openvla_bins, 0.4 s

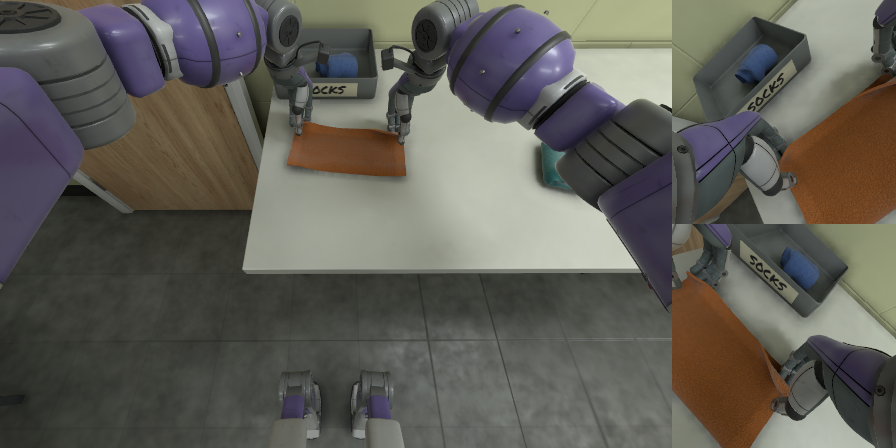R 139 -200 579, 5 77 63, -13 -62 77, 27, tips 15 25 124, 21 67 125, 4 67 125, -13 69 122. L -79 -225 598, -7 76 65, -15 63 -76, 25, tips 15 -27 124, 21 -67 125, 3 -65 125, -13 -67 122. Base. Head 0 62. Camera 1251, 0 -47 -88

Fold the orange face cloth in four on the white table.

128 127 128 144 127 129 99 128 130 128 129 128 129 128 130 128 129 130 127 128 127 131 148 131 126 86 128 127 128 128 129 128 128 128 128 129 127 128 128 128 128 128 128
